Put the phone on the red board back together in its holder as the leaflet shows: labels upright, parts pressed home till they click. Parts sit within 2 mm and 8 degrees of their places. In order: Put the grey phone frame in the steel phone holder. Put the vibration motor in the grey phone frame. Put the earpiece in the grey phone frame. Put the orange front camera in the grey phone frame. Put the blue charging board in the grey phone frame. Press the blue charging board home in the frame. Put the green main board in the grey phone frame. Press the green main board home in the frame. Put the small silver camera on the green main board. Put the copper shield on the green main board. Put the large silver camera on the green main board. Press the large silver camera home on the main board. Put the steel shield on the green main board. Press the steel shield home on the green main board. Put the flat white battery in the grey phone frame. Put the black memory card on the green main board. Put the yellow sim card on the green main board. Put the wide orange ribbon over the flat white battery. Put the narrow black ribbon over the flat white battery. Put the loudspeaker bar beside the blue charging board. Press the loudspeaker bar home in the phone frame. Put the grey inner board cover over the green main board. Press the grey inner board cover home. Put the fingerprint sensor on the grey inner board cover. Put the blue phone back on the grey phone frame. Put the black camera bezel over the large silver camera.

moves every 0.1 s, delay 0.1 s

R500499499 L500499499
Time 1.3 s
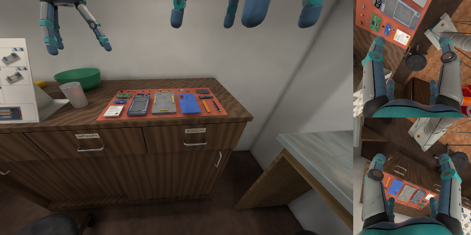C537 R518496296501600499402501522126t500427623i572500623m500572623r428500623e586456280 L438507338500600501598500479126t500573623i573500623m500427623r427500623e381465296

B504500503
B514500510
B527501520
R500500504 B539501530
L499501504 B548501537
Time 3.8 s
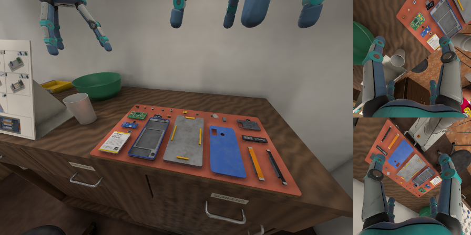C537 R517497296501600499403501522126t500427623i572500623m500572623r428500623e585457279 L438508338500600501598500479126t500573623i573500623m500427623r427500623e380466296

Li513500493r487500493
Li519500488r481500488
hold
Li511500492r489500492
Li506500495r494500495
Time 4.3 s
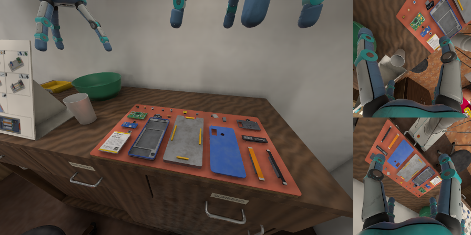C537 R517497296501600499403501522126t500427623i572500623m500572623r428500623e585457279 L438508338500600501598500479126t500573623i590500613m500427623r410500613e380466296

hold
hold
Ri501500499r499500499
Ri507500497r493500497
Ri512500494r488500494
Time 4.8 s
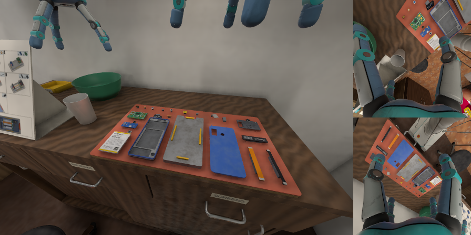C537 R517497296501600499403501522126t500427623i573500623m500572623r427500623e585457279 L438508338500600501598500479126t500573623i596500609m500427623r404500609e380466296

Ri519500489r481500489
hold
Ri511500492r489500492
Ri507500494r493500494
hold
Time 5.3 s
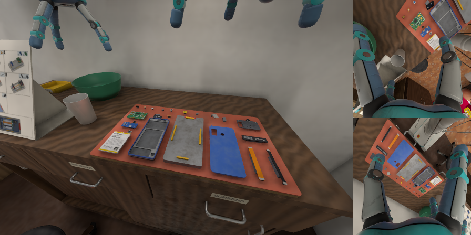C537 R517497296501600499403501522126t500427623i592500612m500572623r408500612e585457279 L438508338500600501598500479126t500573623i596500609m500427623r404500609e380466296

hold
R507503497500498500500t500507500i501500499m500493500r499500499 L500505499t500492500m500508500
R516508496500496500500t500512500m500488500 L502512498t500488500m500512500
R527514494500493500500t500511500m500489500 L507518495t500489500m500511500
R535519493501490500500t500509499m500490499 L513521492t500491499m500511499
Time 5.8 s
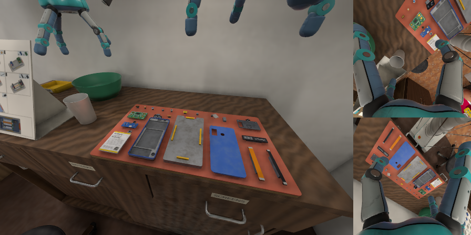C537 R522500295501600499402501518113t500437624i596500608m500563624r404500608e589458278 L439512338500600500598500479113t500563624i596500609m500437624r404500609e380467296

R541523492501488500500t500506500m500490500 L520523487t500494500m500511500
R544523491500488500500t500505500m500489500 L525523485t500495500m500511500
R545524490500488500500t500505500m500488500 L528523483500499500500t500495500m500512500
R544524490500488500500t500506500m500489500 L530522482t500494500m500505500
R544525491500488500500t500508500m500489500 L530521482t500492500m500505500
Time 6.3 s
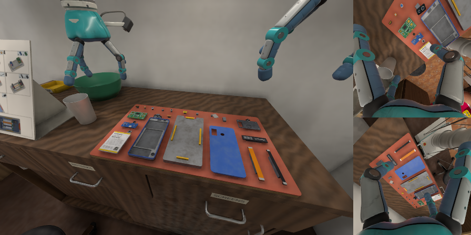C537 R544513290500600500400500496088t500446623i596500608m500548623r404500608e609468268 L451525331500600500598500479087t500553623i596500609m500453623r404500609e385474300

R544524491501488499500t500508500m500488500 L530521482t500492500
R539521492501489499500t500508500m500488500 L530522482t500500501i499500501m500508499r501500501
R532517493500491500500t500507500m500488500 L530522482t500502500i501500500m500501500r499500500
R523513494500493500500t500511500m500487500 L528523482501499500500t500498500
R515508496500496500500t500512500m500487500 L527524484
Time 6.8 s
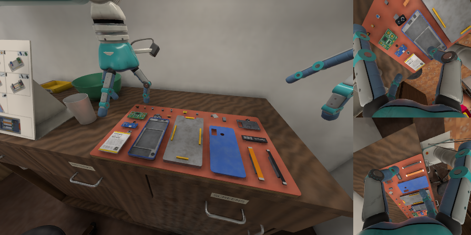C537 R565525286500600500403500477059t500458623i596500608m500531624r404500608e626474252 L467538322500600501598501480077t500549624i597500608m500458623r403500608e396484305

R508503498t500512500m500487500 L524527485t500496500
Rt500513500m500494500 L521529487t500495499i499500500m500510499r501500500
Rt500513500m500493499 L513526492t500499500i501500499m500499500r499500499
Rt500513499 L507522495i502500498m500498500r498500498
Rt500502499i499500501m500493498r501500501 L502515498i502500498r498500498
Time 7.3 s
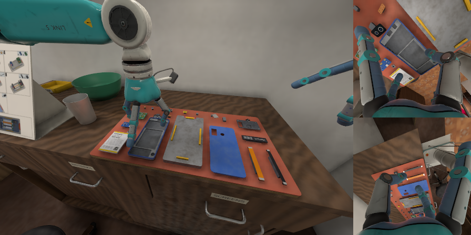C537 R568527286500600500403500474026t500478623i596500608m500517623r404500608e629474248 L478553316499600501598501480070t500543623i594500611m500459623r406500611e406494306

Rt500506496i496500503m500486494r504500503 L500510499i503500497r497500497
Rt500501499i500500501m500498499r500500501 L500504499
Rt500508498i498500502m500493496r502500502 L500501499
Rt500512495i496500503m500488492r504500503
Rt500514493i495500504m500484489r505500504
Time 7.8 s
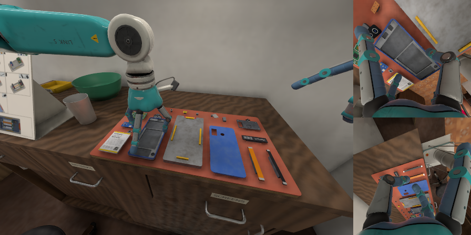C537 R568527286500600500403500474007t500487621i594500610m500507619r406500610e629474248 L478557316500600501598501480074t500544624i594500611m500456623r406500611e407497305

Rt500495503i503500498m500507504r497500498
Rt500493505m500513508
Rm500513507
hold
hold
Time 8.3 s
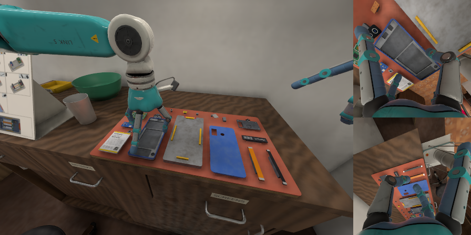C537 R568527286500600500403500474013t500486623i595500609m500512622r405500609e629474248 L478557316500600501598501480074t500544624i594500611m500456623r406500611e407497305

hold
L500497499
R499498498
hold
R500498499
R500498499
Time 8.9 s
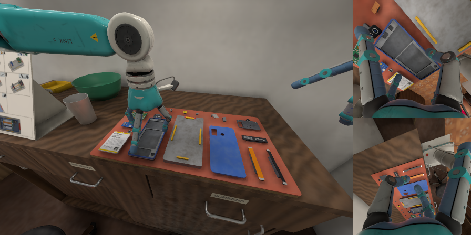C537 R568527285500600500403500474016t500485623i596500609m500515623r404500609e629474248 L478556316500600501598501480074t500544624i594500611m500456623r406500611e407496305

hold
L499503500
L499511501499500500500
L499515501
L500513501
L500508500
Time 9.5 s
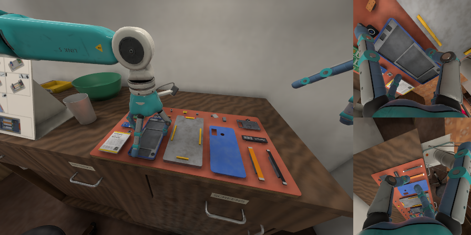C537 R568527285500600500403500474016t500485623i596500609m500515623r404500609e629474248 L478561317499600500598501480074t500544624i594500611m500456623r406500611e408498305

hold
hold
hold
Lt500491500i503500497m500508500r497500497
L500499500t500497500i503500498m500504500r497500498
Lt500494499i501500499m500509499r499500499
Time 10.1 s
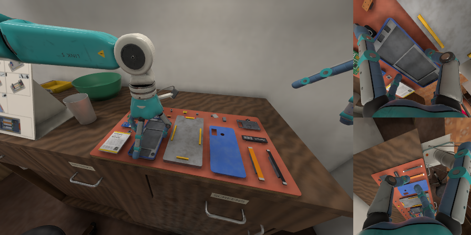C537 R568527285500600500403500474016t500485623i596500609m500515623r404500609e629474248 L478563317500600500598500480068t500541624i594500611m500459623r406500611e408499304

Lt500492498i499500500m500511498r501500500
Lt500493498i498500502r502500502
Lt500493499i495500504m500510498r505500504
L501499499t500493499i495500504m500511498r505500504
Li496500503m500513498r504500503
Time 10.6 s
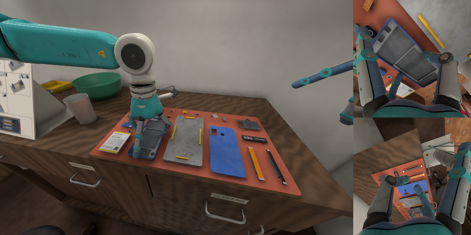C537 R568527285500600500403500474016t500485623i596500609m500515623r404500609e629474248 L478563317499600500598501480060t500536623i591500613m500463623r409500613e408499304

Lt500492498i497500502m500515497r503500502
L500498499t500491498i497500502m500516496r503500502
L500496499t500490497i496500502m500517495r504500502
L501492500t500488497i496500503m500519495r504500503
L502488500i495500503m500520495r505500503
L507486499t500486496i495500503m500521494r505500503
